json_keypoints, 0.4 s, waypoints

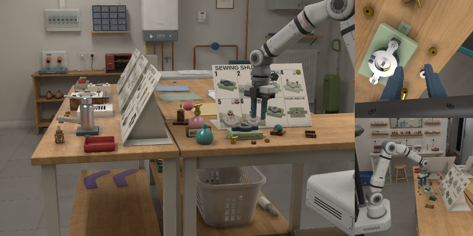R 508 190 99, 1 1 -100, -88 -47 -1, 32. Base. Camera -945 974 460, 93 -29 -22, -30 -95 0
{"arm": {"points": [506.6, 189.6, 219.3, 530.9, 202.6, 99.6, 484.9, 178.2, 99.0]}, "base": [0.0, 0.0, 0.000]}

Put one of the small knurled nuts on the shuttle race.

{"arm": {"points": [474.2, 169.1, 179.3, 487.9, 191.9, 59.4, 462.3, 146.6, 59.2]}}
